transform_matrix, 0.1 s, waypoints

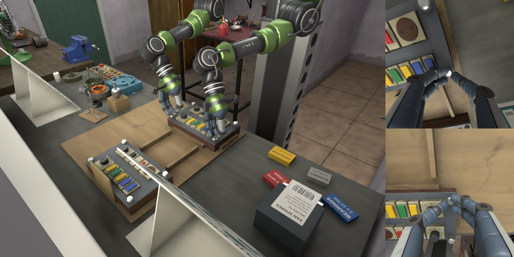R 558 -108 76, 0 0 -100, 7 -100 0, 4, tips 0 -11 145, 12 10 147, -12 10 147. L 560 109 76, 0 0 -100, 38 93 0, 4, tips 0 11 146, 12 -10 147, -12 -10 147. Base. Camera 1056 499 558, -57 -57 -59, -69 72 -3
right matrix: 0.998 0.070 0.002 0.558 0.070 -0.998 -0.002 -0.108 0.002 0.002 -1.000 0.076; gripper: 0.004; thumb: 0.000 -0.011 0.145; index: 0.012 0.010 0.147; middle: -0.012 0.010 0.147
left matrix: -0.925 0.379 0.001 0.560 0.379 0.925 -0.003 0.109 -0.002 -0.003 -1.000 0.076; gripper: 0.004; thumb: 0.000 0.011 0.146; index: 0.012 -0.010 0.147; middle: -0.012 -0.010 0.147
base: 0.000 0.000 0.000

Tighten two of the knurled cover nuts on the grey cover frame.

right matrix: 0.879 0.477 0.002 0.558 0.477 -0.879 0.000 -0.108 0.002 0.001 -1.000 0.076; gripper: 0.003; index: 0.012 0.010 0.146; middle: -0.012 0.010 0.146
left matrix: -0.999 -0.040 0.002 0.560 -0.040 0.999 -0.002 0.108 -0.002 -0.002 -1.000 0.076; index: 0.012 -0.010 0.146
